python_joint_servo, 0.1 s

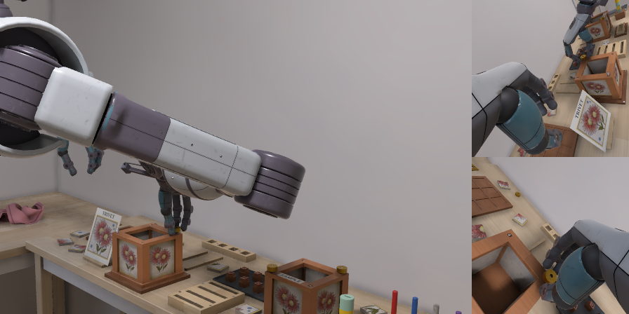R joints 74 25 -90 115 30 -74 67, 547 132 151, 3 -1 -100, 88 48 3, 26, tips 21 35 153, 34 81 154, 9 82 154. L joints 133 111 -129 121 104 -51 -40, 434 473 271, 13 -12 -98, -71 68 -17, 36, tips 22 -30 153, 34 -86 155, 9 -86 154. Torso joints 561. Base. Camera -369 -1225 652, 63 76 -18, 77 -64 2
right.servo_j([1.293, 0.437, -1.576, 2.014, 0.520, -1.289, 1.161])
right.gripper.move(0.026)
right.move_thumb(0.021, 0.035, 0.153)
right.move_index(0.034, 0.081, 0.154)
right.move_middle(0.009, 0.082, 0.154)
left.servo_j([2.325, 1.942, -2.251, 2.116, 1.820, -0.895, -0.692])
left.gripper.move(0.036)
left.move_thumb(0.022, -0.030, 0.153)
left.move_index(0.034, -0.086, 0.155)
left.move_middle(0.009, -0.086, 0.154)
torso.move(0.561)
base.move(0.000, 0.000, 0.000)

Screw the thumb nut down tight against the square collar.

right.servo_j([1.367, 0.501, -1.621, 1.968, 0.763, -0.965, 0.751])
right.gripper.move(0.028)
right.move_thumb(0.021, 0.034, 0.154)
right.move_index(0.033, 0.081, 0.155)
right.move_middle(0.009, 0.082, 0.155)
left.servo_j([2.325, 1.940, -2.254, 2.112, 1.822, -0.895, -0.695])
